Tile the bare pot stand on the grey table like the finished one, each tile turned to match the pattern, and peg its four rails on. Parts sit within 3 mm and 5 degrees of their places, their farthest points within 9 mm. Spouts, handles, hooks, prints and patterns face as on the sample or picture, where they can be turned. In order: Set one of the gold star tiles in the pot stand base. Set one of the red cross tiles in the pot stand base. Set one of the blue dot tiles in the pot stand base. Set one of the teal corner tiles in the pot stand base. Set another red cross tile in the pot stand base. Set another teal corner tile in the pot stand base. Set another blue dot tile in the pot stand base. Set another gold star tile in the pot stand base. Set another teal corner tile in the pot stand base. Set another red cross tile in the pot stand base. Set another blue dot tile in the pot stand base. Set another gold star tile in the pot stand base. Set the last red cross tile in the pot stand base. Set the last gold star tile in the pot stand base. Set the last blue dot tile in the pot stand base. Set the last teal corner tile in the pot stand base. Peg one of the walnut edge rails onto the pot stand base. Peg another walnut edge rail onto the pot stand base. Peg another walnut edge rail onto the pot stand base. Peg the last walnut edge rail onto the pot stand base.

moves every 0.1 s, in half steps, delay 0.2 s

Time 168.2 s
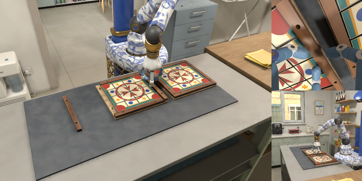C537 R524660475503600502585498447036t500474632i523513633m477512632e551556538

hold
hold
hold
R498506501
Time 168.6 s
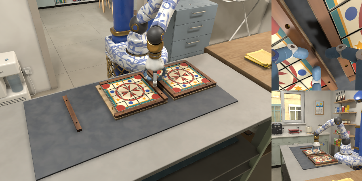C537 R527660475506600503585497447036t500474632i522513633m477513633e551556537

R498512501
R500514500
R500514500
R500514500
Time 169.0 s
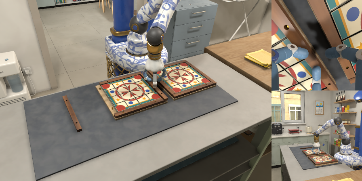C537 R527663475506600503585497447036t500474632i522513633m477513633e551557536

R500514500
R501512502t500499501
R501510502
R501504502
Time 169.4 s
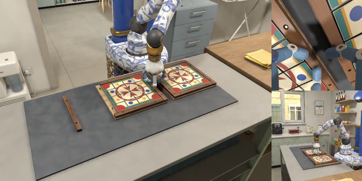C537 R527664475506600503585497447035t500475631i522513633m478513631e551557535

R501496502t500498503m498500503
R501486502e499498506
R500478500e499494508
R500484500t500500499m500501500e499494506
Rt500501499m501500499e498498501
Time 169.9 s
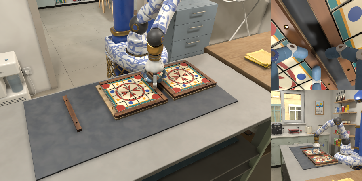C537 R527662475506600503585497447037t500473634i522513633m477513634e551557537

hold
hold
R473492489500492500500t500498500i502501500m498501500
R444488476497482500500
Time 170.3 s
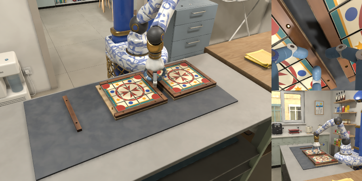C537 R527660475506600503585497447036t500474633i522513633m477513633e551556537

R416492463497474500500e464504449
R397496455498468501500e457514434
R389500451497466503500e448516432
R387500452497466503500e442518434
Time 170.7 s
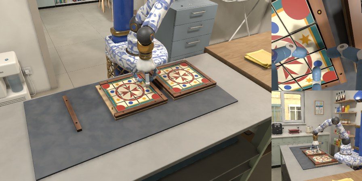C537 R510659468506600503593496464040t500472633i524514633m476514633e543557527

R387500452497464503500e438522437
R387502452497464503500e435526439
R389500451496466501500e432530442
R389500451496466501500e428534445
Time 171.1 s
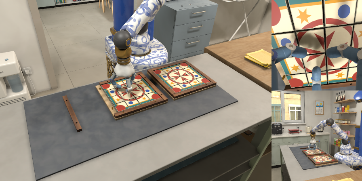C537 R482659455504600503600496493040t500472633i524514633m475514633e529562512

R389500451497464503500e423536452
R389500451495464504500e418540456
R387500450495466504500e415546461
R390500450497466503500e408554466
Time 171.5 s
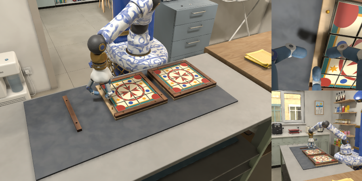C537 R460659446503600502598497517040t500472633i524514633m475514633e512571500

R398506454497468503500e411558472
R412510461497472503500e417558480
R434512469497478503500e434550489
R455512480497486503500
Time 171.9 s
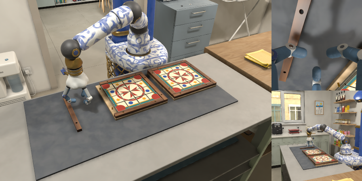C537 R436660435501600501591499542040t500472633i524514633m475514633e492584494

R480508488
R495502494497498500500
hold
hold
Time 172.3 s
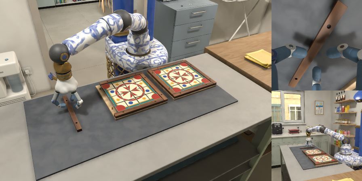C537 R432662433501600500589499546040t500472633i524514633m475514633e485589493

hold
hold
R500516500
R499532498501500502500
R499532498
